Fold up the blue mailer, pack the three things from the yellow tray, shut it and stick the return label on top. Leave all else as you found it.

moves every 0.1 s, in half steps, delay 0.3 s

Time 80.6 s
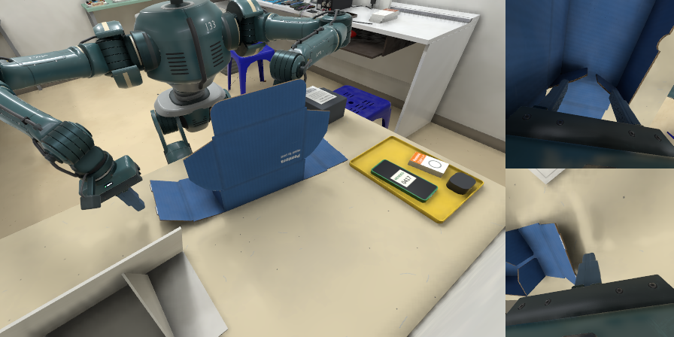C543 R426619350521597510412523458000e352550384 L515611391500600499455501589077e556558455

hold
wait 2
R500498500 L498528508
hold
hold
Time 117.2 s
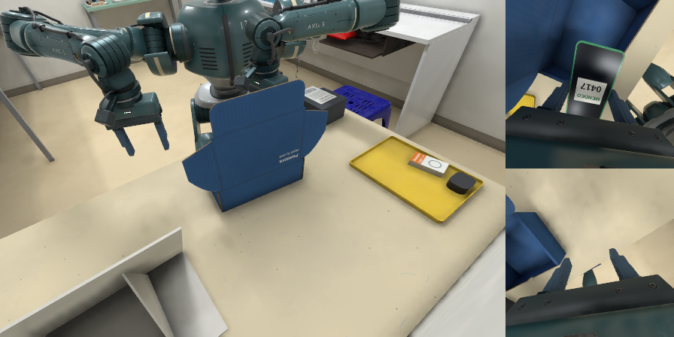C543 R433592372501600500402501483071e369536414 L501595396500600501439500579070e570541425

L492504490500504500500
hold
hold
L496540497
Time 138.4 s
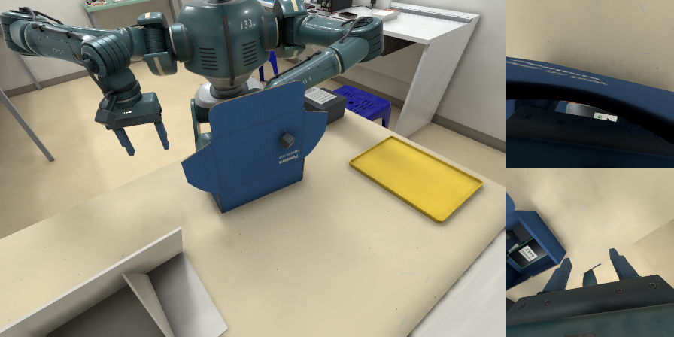C543 R433592372501600500402501483071e369536414 L505627374511597477410500456083e564554418

L500508500500500500509
hold
hold
L502494500
L502470500e501476504
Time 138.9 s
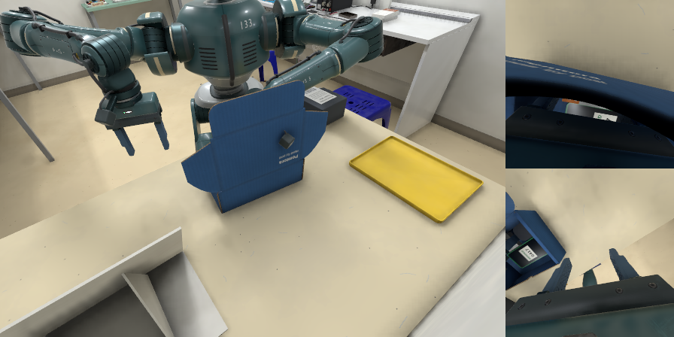C543 R433592372501600500402501483071e369536414 L504627374511597476410500456091e564554418

L500434500
L500402502
L502396521502502500500
L505410552506506503500
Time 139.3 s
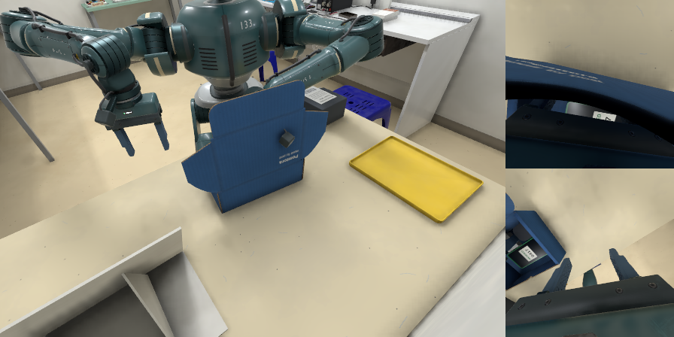C543 R433592372501600500402501483071e369536414 L505624374512597477410500456092e564552419

L509436583509510504496e540462536
L520464603511512504500e549474542
L540480605513514505496e566492551
L566484592513514505496e581506566
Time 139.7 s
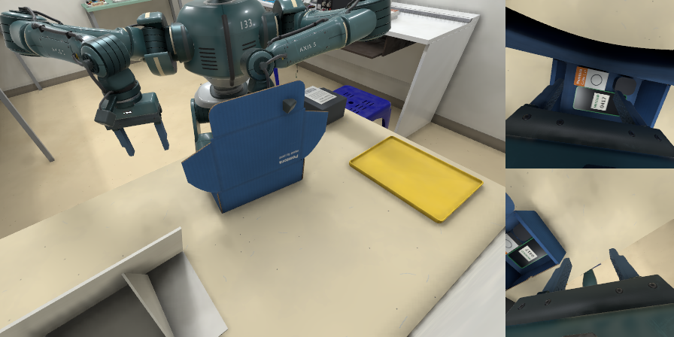C543 R433592372501600500402501483071e369536414 L505604380510597478409500458092e568542423

L585484579513514505496e587512581
L593484570515514505496e585518593
L601484549516514503496
L610486520514514503496
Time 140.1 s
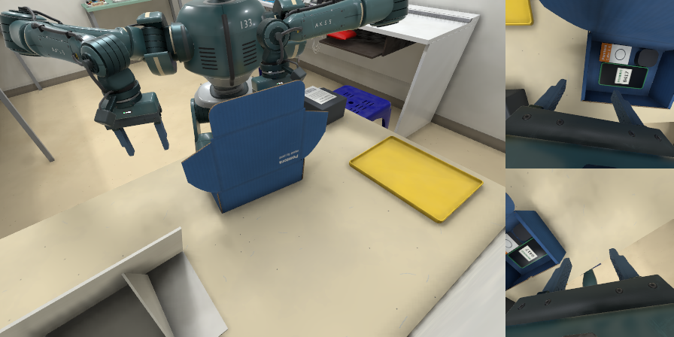C543 R433592372501600500402501483071e369536414 L514597401505599485406500467084e582540435

L602490500512512502496
L581494493510510502496
L550496493508506499496
L521498496504502499496
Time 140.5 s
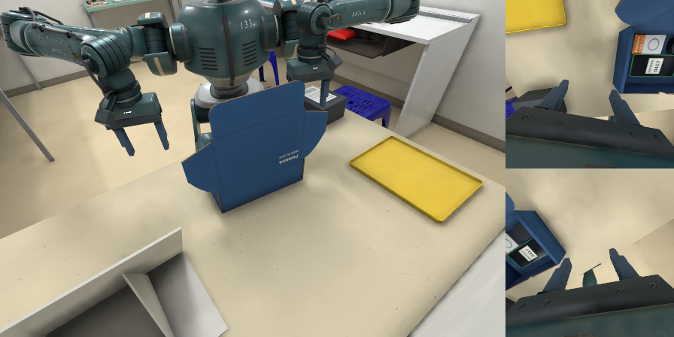C543 R433592372501600500402501483071e369536414 L536594411501600495403500477076e598545455

L504500499500500498496
L500502500500500500496
L500500500500500500496
L500500500500500500496
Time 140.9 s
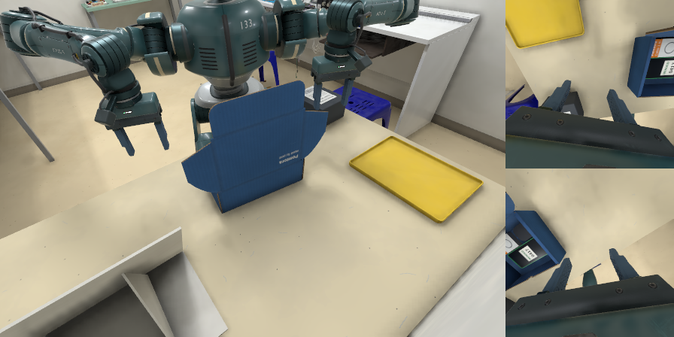C543 R433592372501600500402501483071e369536414 L548592410500600500402500482068e602548461

L500500500500500500496
L500500500500500500496 B499498502
L500500500500500500496 B496494507
L500500500500500500496 B491487515
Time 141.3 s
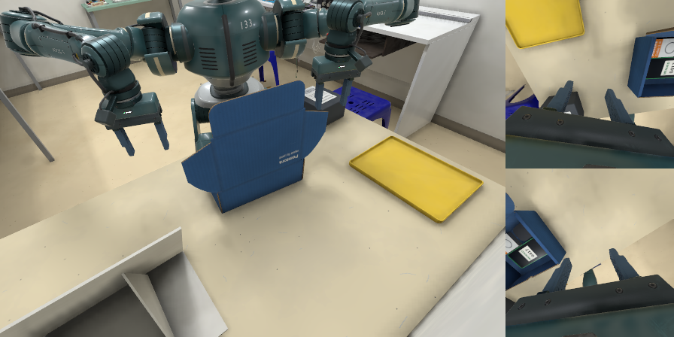C543 R433592372501600500402501483071e369536414 L548592410500600500402500482060e602548461

L500500500500500500496 B486480524
L498500502498500500496 B481475531
L498500502498500500496 B478470536
L500498500500500500496 B477467539
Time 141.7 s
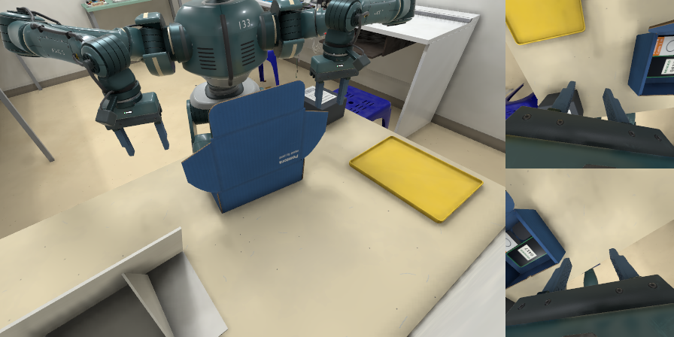C543 R433592372501600500402501480071e368536413 L547593413500600500402500480052e599548465

L500498500501500498496 B477466541
L500500500501500498496 B477466541
L500500500500500500496 B477468539
L498500499500500500496 B480471535
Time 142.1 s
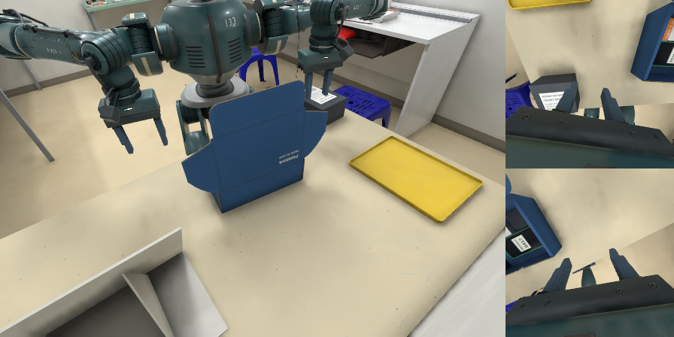C543 R431592375501600500405501470071e363536408 L540592428500600500405500470044e587548486

L500500500500500500496 B483476529
B487482522
B492489514
hold
